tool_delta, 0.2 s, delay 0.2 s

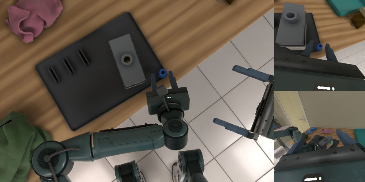R 202 642 28, -93 7 36, 36 -2 93, 110. L 80 875 93, -9 66 75, 99 -1 13, 41. Base. Camera 968, 1 100 6, 100 -1 0

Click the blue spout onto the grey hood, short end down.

R500500500 L480510511498500502500
